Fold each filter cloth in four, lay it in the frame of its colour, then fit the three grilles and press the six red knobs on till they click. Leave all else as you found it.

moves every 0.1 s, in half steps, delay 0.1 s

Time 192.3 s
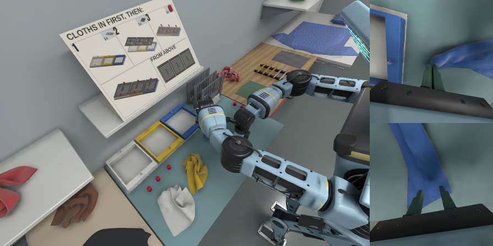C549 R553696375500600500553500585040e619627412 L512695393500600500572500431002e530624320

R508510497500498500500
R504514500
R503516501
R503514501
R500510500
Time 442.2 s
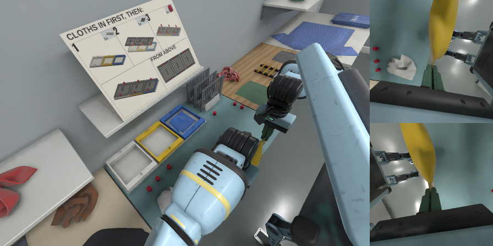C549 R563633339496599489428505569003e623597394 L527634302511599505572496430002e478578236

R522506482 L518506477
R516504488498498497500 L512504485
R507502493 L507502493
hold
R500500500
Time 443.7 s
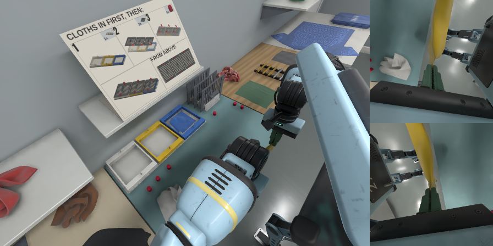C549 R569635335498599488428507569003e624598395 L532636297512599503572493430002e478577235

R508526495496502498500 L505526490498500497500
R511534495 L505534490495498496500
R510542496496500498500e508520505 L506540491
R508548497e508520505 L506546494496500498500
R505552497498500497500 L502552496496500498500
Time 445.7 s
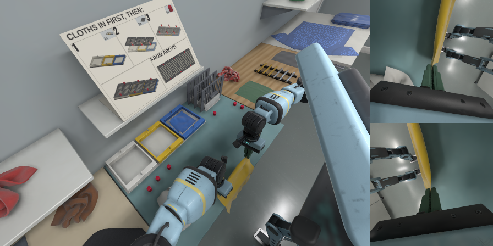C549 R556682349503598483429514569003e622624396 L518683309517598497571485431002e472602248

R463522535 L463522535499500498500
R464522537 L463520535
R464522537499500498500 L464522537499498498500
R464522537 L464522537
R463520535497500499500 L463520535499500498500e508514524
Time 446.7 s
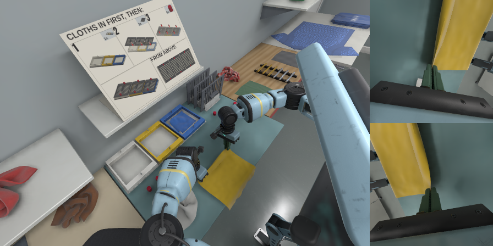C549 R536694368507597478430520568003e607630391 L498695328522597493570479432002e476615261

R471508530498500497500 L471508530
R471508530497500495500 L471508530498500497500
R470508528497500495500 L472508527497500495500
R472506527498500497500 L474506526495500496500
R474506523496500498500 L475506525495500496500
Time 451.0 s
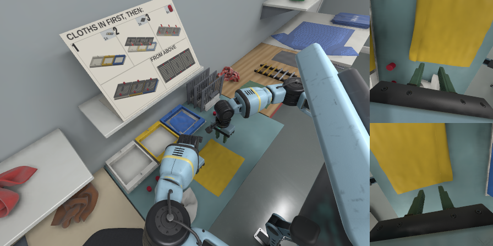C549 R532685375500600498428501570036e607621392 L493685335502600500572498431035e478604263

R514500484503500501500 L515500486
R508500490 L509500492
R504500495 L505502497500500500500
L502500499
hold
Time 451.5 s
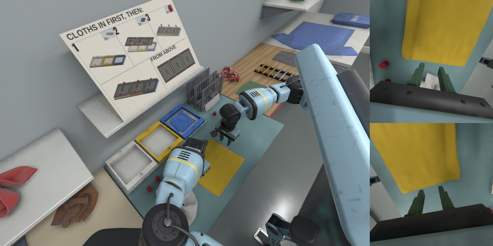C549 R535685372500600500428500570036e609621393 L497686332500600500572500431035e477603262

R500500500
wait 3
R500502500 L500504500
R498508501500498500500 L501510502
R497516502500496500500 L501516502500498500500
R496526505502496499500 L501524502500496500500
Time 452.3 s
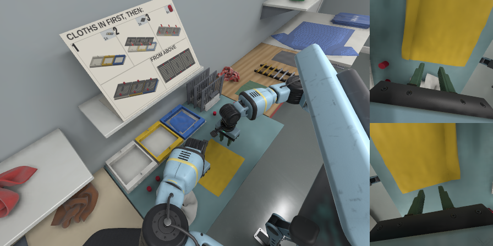C549 R535685372500600500428500569036e609621393 L497687332500600500572500431035e477604262

R494532506502496499500 L501532502500496500500e505510511
R493534507500494500500 L501536502498496501500
R494536506500494500500 L501536502498496501500
R498534504 L503534501500496500500
R498528501 L500528500
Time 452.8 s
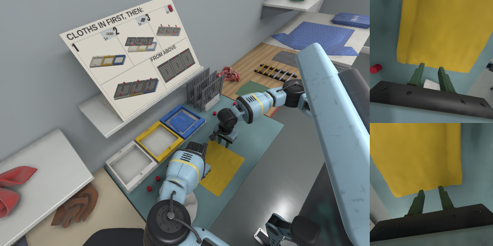C549 R533694373501600500425500566036e607625391 L497695333500600499575499434035e478608265

R500524500 L500522500
R500520500 L500518500
R498514501 L500514500
R500510500 L500510500
L500506500
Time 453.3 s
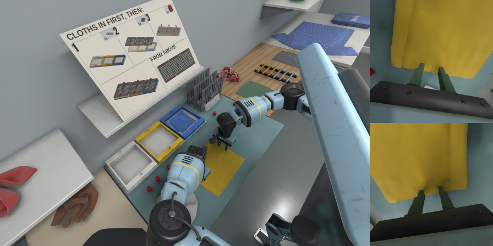C549 R533700373501600500424500566036e606629391 L497701333500600500575500434035e478611266

hold
hold
hold
R500502500
R500504500 L500502500
R500504500 L500504500
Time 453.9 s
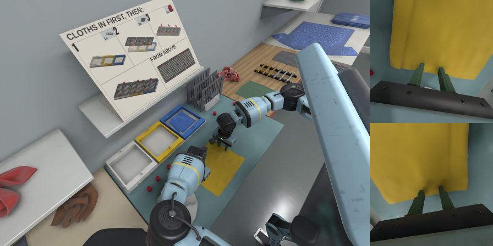C549 R533701373501600500425500566036e606629391 L497702333500600500575500434035e478612266

R500504500 L500506500
R500504500 L500506500
R500506500 L500506500
R500506500 L500506500
R500506500
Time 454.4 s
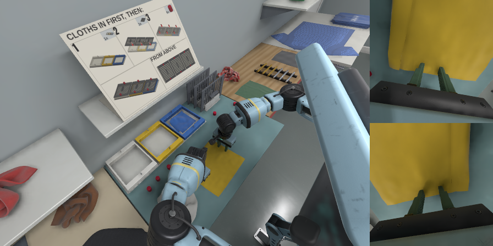C549 R533702373500600500425500566036e606630390 L497703333500600500575500434035e479613266

L500506500
hold
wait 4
R500504500500498500494 L500506500500500500495
hold
L500504500
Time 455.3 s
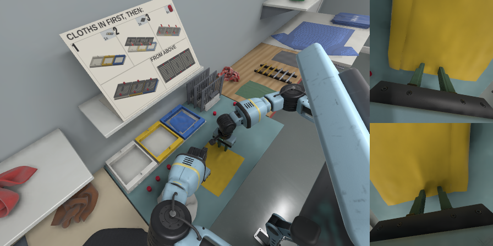C549 R533702373500600501424499565030e606630390 L497703333499600500575501434030e479613266

hold
hold
hold
L500506500
R500506500
hold
hold
L500504500
hold
L500506500
R501504502
hold
L500504500
R500506500
hold
L500506500
hold
R500504500
hold
R500506500
hold
L500504500
hold
L500506500
hold
R500504500
hold
R500506500
hold
L500504500
hold
L500506500
R500504500
hold
hold
R500506500
hold
L500504500
hold
L500506500
R500504500
hold
hold
R500506500
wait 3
R500504500499500498494 L500504500499500498493
L500506500
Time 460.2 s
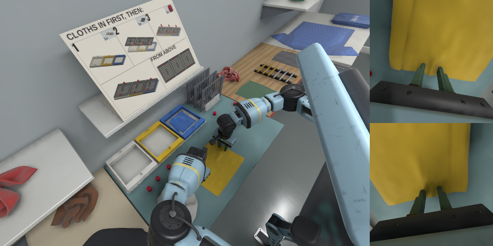C549 R533702373500600501424499565030e606630390 L497703333500600500575501434030e479613266

R500506500
hold
R500506500500500500494 L502506499500500500495
hold
hold
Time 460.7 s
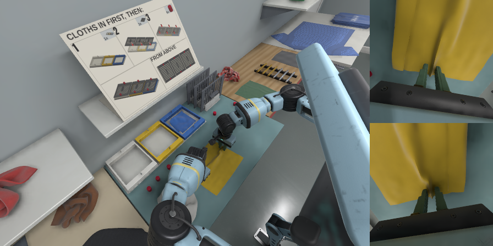C549 R533702373500600501424500565018e606630390 L497703333500600500575500434018e479613266

hold
R501504502
hold
hold
R502506499
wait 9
R501504502
hold
R500506500
hold
hold
hold
hold
hold
hold
R502504499
hold
hold
R501506502
hold
hold
hold
R501504502
hold
R500506500
hold
hold
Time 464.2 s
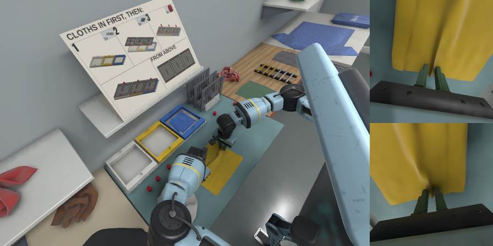C549 R533702373500600501424500565018e606630390 L497703333500600500575501434018e479613266

hold
hold
R501504502
hold
hold
R500506500
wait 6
R501504502500500500494 L499506498499500498493
hold
hold
R500506500
R500506500500500500497 L502506499500500500497
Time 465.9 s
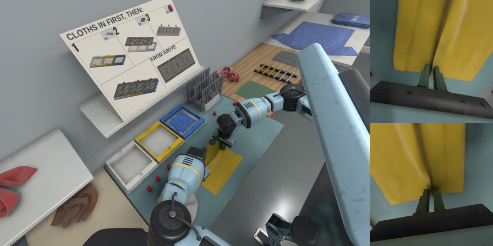C549 R533702373500600501424500565012e606630390 L497703333500600500575500434011e478613266

R500506500500500500497 L502506499498500501504
R500506500499500498497
L499506498500500500515
L499506498500500500495
hold
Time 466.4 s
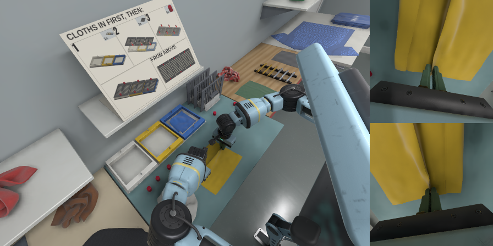C549 R533702373501600501424500565003e606630390 L497703333499600500575501434014e479613266

L500506500499500498500
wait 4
R500504500
hold
R501506502
L500504500
hold
L500506500
hold
hold
R500504500500502500500
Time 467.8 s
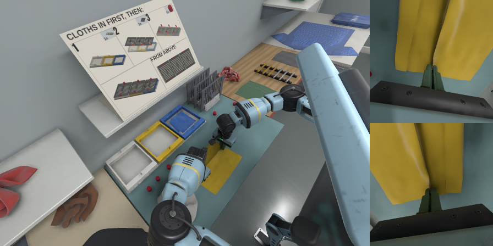C549 R533702373500600500424500565003e606630390 L497703333500600500575500434002e479613266

hold
R500506500
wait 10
R501504502
hold
R500506500 L500504500
hold
hold
L499506498
hold
hold
hold
hold
hold
R500504500
hold
hold
R500506500
hold
hold
hold
hold
hold
hold
R500504500
hold
hold
R500502500
hold
hold
hold
hold
hold
hold
R500500500 L500504500
R500498500 L500502500
R500488500 L499492498
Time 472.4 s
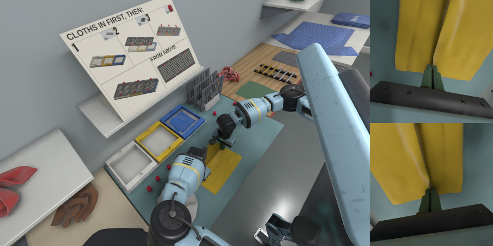C549 R533702373500600501424500566003e606630390 L497703333500600500575500434002e479613266

R502478499 L501480497
R502464499 L501464497
R501454497 L501454497500502500500
R501446494498502501500 L501446497
R502444496 L501444497e499466491
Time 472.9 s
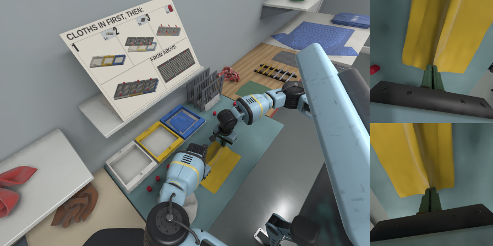C549 R533693373500600500425500566003e607627391 L497695332500600500575500434002e478609264

R502442496 L501442497e500462488
R502444496 L502444496e501466490
R505448492 L505446492500502500500
R509450488499502498500e507470503 L509450488
R516454481 L514454484500502500500
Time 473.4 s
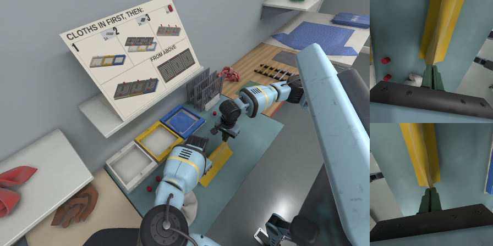C549 R535676371500600500425500567003e609618393 L498678330500600500574500433002e477599260

R522460475500502500500 L520460478
R528466469500504500500 L524466471499502498500
R531468467 L528468469499504498500
R533470463499502498500 L529472468
R533474463500502500500 L531474467498502501500e501476483
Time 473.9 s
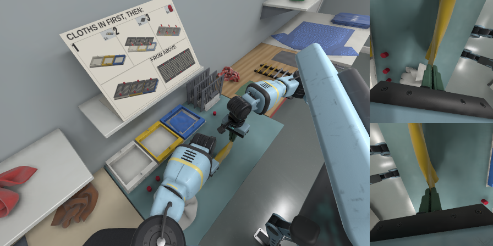C549 R541667363500600500427500568003e612614394 L504669324500600500573500431002e476594255

R536482463500502500500 L533482465498502501500e502476485
R538488462 L536488463e500480481
R541496460e511492503 L538498460
R541496460 L539496461
R541498460 L541498460
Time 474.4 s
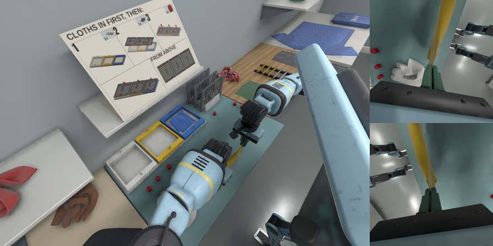C549 R552663353499600500428499569003e616611395 L514665314500600500572500431002e477588250

R543502459 L541502460
R541500460 L541502460
R541500460 L541502460
R539500461 L539500461e505486497
R537500465 L534500464500500500500
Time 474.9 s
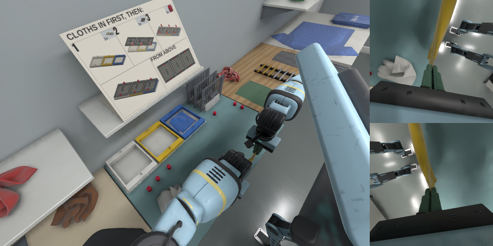C549 R564664341500600500428500569003e619610395 L527665302500600500572500431002e477585248

R530500472 L527500471
R519500481 L521500480
R510500489 L513500490
R504500495
hold
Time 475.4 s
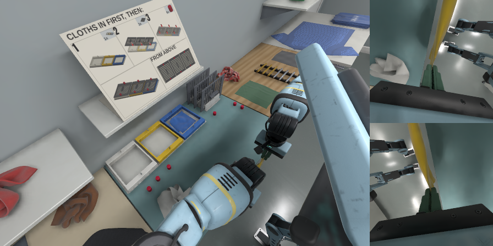C549 R569664336500600500428500569003e619610395 L531665297500600500572500431002e478584248

L500500500
hold
hold
hold
hold
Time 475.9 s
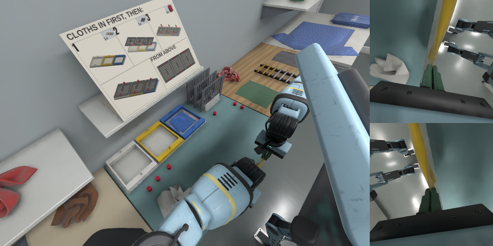C549 R569664336500600500428500569003e619610395 L532665297500600500572500431002e478584248

hold
hold
hold
R502502499 L500502500
R501504497 L502504499
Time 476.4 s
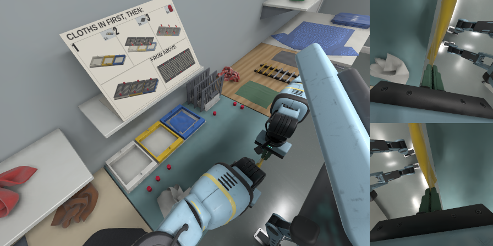C549 R569664336500600500428500569003e619610395 L531665297500600500572500431002e478584248

R504510495499502498500 L504510495
R506518494498502497500 L506516494499500498500
R506530491498500497500 L507528493498502497500
R508540490498500497500e496518500 L509538492496502498500
R506546491 L507544493498500497500
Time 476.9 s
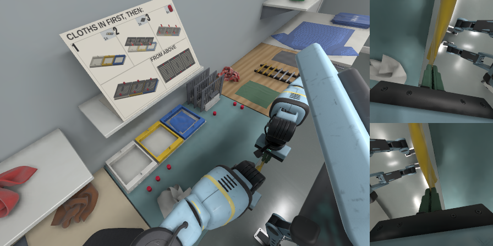C549 R570669334502600498428503569003e618613395 L533670296501600499572498430002e477586249

R504548495 L503548498
R502552499 L499550498e500528519
R499550503499500498500 L497550502500500500500e501524521
R493546507 L493546507
R487540513497500499500 L487540513499500498500
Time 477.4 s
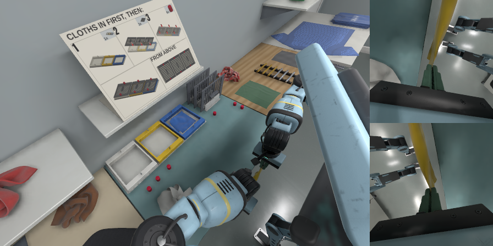C549 R571682334503600498428504570003e617620395 L533684295503600498572497430002e476594254

R479534520 L478532521
R472526527497500499500 L472526527498500497500
R468522532498500497500 L470522531495500496500
R466522533497502495500 L468520532495500496500
R466520533495500496500 L466518533497500495500
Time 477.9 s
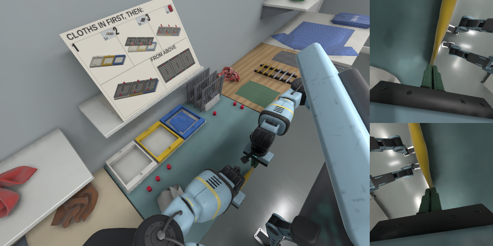C549 R564691341506600495428507570003e618625395 L526692302505600495572493431002e475601256

R468516532495500496500 L468516532496500493500e503514508
R468514532493500493500 L468514532493500493500
R467512530490500492500 L470512531492500491500
R469512529489500490500 L470510531491500489500
R468508532489500490500 L468506532488500489500
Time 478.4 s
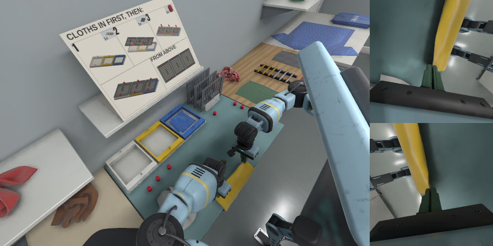C549 R555695349512599488429517569003e615628394 L517696311512599489571483431002e475606257

R470508531488500489500 L470506531488500489500
R470508531490500487500 L471508530490500487500
R470506528491500489500e468502490 L471508530491500489500
R470506528492500491500e468502490 L470506528489500490500
R474506526492500491500e471506487 L474504526490500492500e512516528
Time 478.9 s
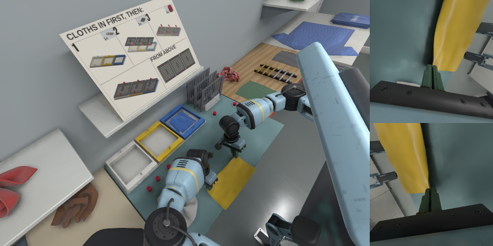C549 R546697358524594477432533566003e606630390 L508698319524594477568467434002e477615263

R477504524493502493500e473506486 L475504525493500493500e513512525
R478504521494502494500 L479506523494500494500
R479504520494500494500 L480504522494500494500
R479504520494500494500 L479502520494500494500
R479504520494500494500 L479504520494500494500
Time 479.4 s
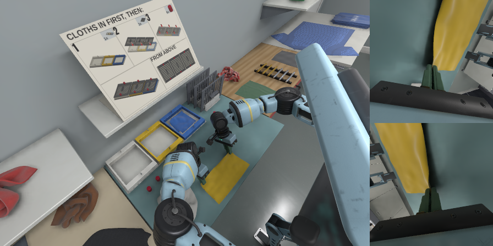C549 R540698364530591471435542564003e599632386 L502699326530591471566459437002e481619270

R479504520495500496500 L479504520495500496500
R480504517497500495500 L483504518497500495500
R487502513497500495500 L487502513497500495500
R491502508 L490502511
R496502505 L494500506497500499500
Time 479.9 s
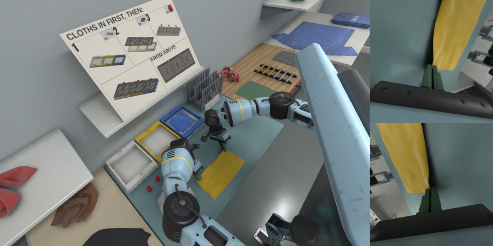C549 R536699368533588467437547562003e593633383 L498700330533589468564454438002e484623274

R498502504500500500500
hold
hold
hold
R500500500500500500513 L500500500500500500514
hold
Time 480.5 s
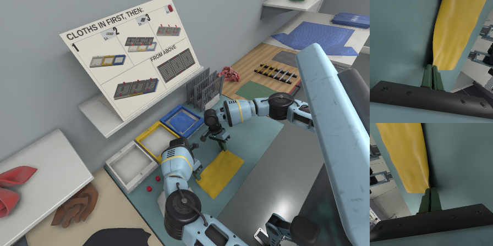C549 R535699369534588467437547562003e592634382 L497700330533588467564453439002e485624276

hold
hold
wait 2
R500498500
L498500501
R497494502 L497496502
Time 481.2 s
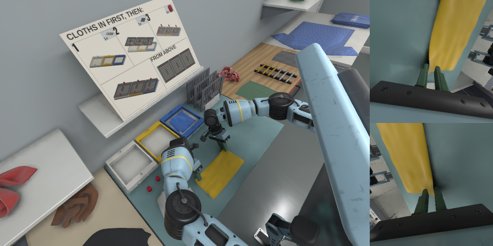C549 R535699369534588467437547562016e592633382 L497700330533588467564453439016e485624276

R494492506501500502500 L494492506503500501500
R489486509505500504500 L491486508505500504500
R489480509506500506503 L489482509506500506503
R490476506506502506500 L490478511508504505500
R494478501507506507509 L490478511509506504506e496476498
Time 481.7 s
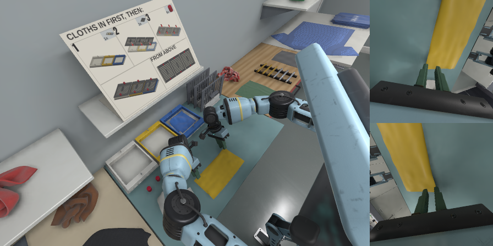C549 R533695371530591470436542564019e592631383 L495696332530591471564458436019e485621275

R500478493509512511500 L493478511512510504500
R508476483511518514506e545476531 L496478509516516507506
R515476474511524517500e553476533 L498476508519520507500
R519476469511526517505e557480531 L500476507520520506506
R520476468511526517500e552482527 L502478511519522504500
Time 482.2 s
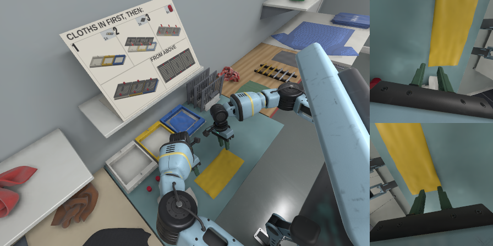C549 R535688365512596476444526578036e604625390 L494689335521596482556473421036e482613271

R519478467510526515505 L501480509519522504504
R515480467508528514500 L506478510518524503500
R514484465510528513500 L508484509515526502500
R511490465509530511500 L514490510512528500500
R506492464507532507503 L517494513511530498504
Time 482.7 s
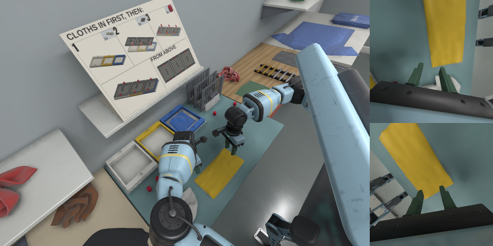C549 R539684357496599484461513591041e612622394 L495685338516598492538486408040e480610268

R503496463506532506500 L520498513510530496500
R503498463508532505500 L522498512508530495500e505498508
R504498462508532505500 L524498511508532495500
R504498462506532506503 L524496511508532497503
R503498463506532506500 L524498511508532497500
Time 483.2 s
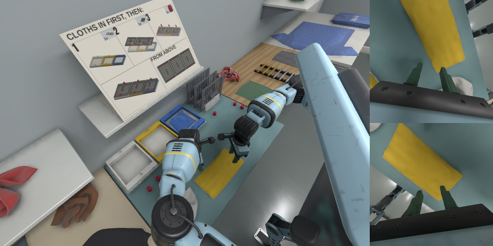C549 R540683347486599494490505599047e612621394 L501684341518598496509494401047e480610269

R501498464506532506500e476492491 L522498512507532496500
R500502467507534503500 L521502511507532496500
R496506472505534504500 L521506511505532497500
R491510478504534502500 L520510509502532496500
R489512483501534502500 L518512510501534497500
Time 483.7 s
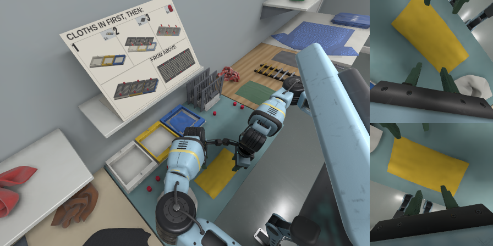C549 R540683338481598504522500598047e605620391 L507684344519598495478500402047e482613272

R486514485501532502500 L518514510501534497500e517508523
R485514488501532502500 L520514509499532498500
R485514488501534502500 L517514508499532498500
R485516488501534502500 L519516507499534498500
R487516487501532502500e472508482 L517514508499532498500
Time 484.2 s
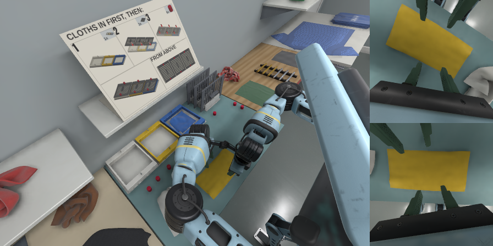C549 R536687334482598511552500586047e597624387 L512688346519598489449500414047e487616278

R488514489501528502500 L516512507499528498500
R490508492501522502500 L513510506502522499500
R493506493501516502500 L509508504502516499500
R495504496501508502500 L504504502500510500500
R499504498500504500500
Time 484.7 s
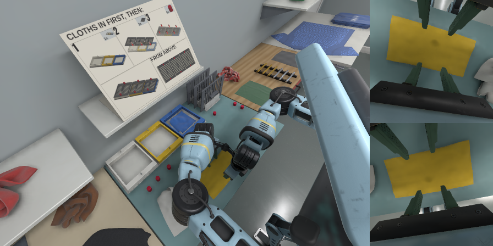C549 R533690332484598515569500573047e591627383 L516691348517597485431501428047e491619282

hold
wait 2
L500502500
R500502500
R499506498 L500508500
R498512497 L499512503
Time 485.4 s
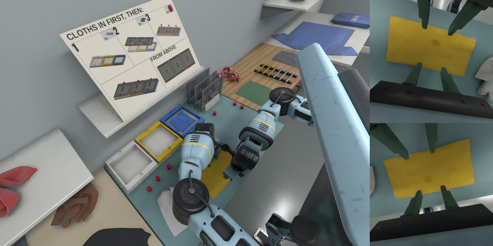C549 R533690332484598515570500572047e591627382 L516691348516597485430500428047e491619283

R500518496 L499520503
R500524496 L498524504e507508507
R500526496 L498526501
R501524497503500501500 L499524503
R501520497 L498522501
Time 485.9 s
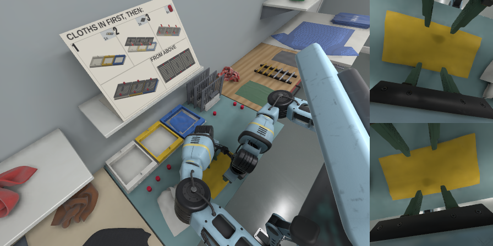C549 R533696330484598516570500572047e590631381 L516697348516597485430500428047e493623284

R501516497 L498518501
R500512500 L500512500
R500508500 L500508500
R500504500 L500504500
L500502500
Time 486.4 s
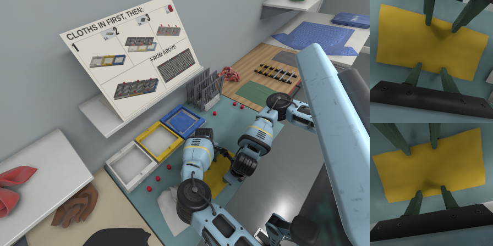C549 R533700330484597516569499572047e589633380 L515701349516597485430500428047e493625284

hold
hold
R500502500 L500502500
R498504501 L500504500
R498504501 L502506499
R498504501 L502506499
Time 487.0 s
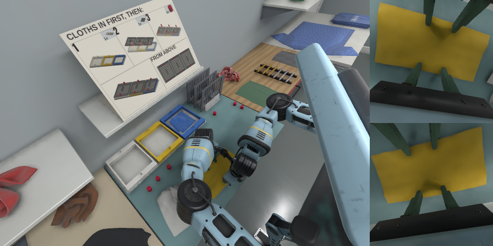C549 R533700330484597516570499572047e589633380 L516702349516597485430500428047e493625284

R500504500
R500504500 L500504500
R500504500 L500506500
R498504501 L502506499
R498504501 L502508499
